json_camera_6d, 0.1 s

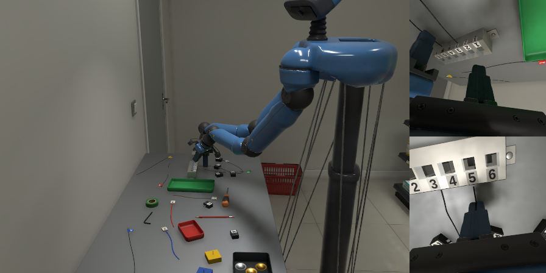R 5 165 2110, 2 95 32, 3 -32 95, 1. L -50 124 1978, -42 65 63, -67 25 -70, 0. Base. Camera 853, -2 -95 -32
{"right": {"position": [0.005, 0.165, 2.110], "rotation": [-0.999, 0.010, 0.034, 0.029, -0.319, 0.947], "gripper": 0.001}, "left": {"position": [-0.050, 0.124, 1.978], "rotation": [0.609, 0.721, -0.330, -0.670, 0.245, -0.701], "gripper": 0.000}, "base": [0.000, 0.000, 0.000]}

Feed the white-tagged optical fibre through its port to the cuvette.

{"right": {"position": [0.000, 0.165, 2.112], "rotation": [-0.999, 0.009, 0.034, 0.029, -0.320, 0.947], "gripper": 0.001}, "left": {"position": [-0.050, 0.124, 1.978], "rotation": [0.609, 0.721, -0.330, -0.670, 0.245, -0.701], "gripper": 0.001}, "base": [0.000, 0.000, 0.000]}
